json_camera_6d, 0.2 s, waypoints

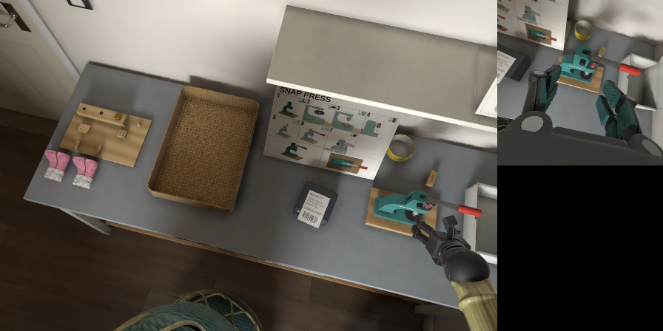R 506 174 1076, 13 -23 96, 97 24 -7, 70. Base. Camera 1370, 1 -35 -94
{"arm": {"position": [0.506, 0.174, 1.076], "rotation": [0.219, -0.941, -0.257, 0.967, 0.244, -0.070], "gripper": 0.070}, "base": [0.000, 0.000, 0.000]}

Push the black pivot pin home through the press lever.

{"done": true}
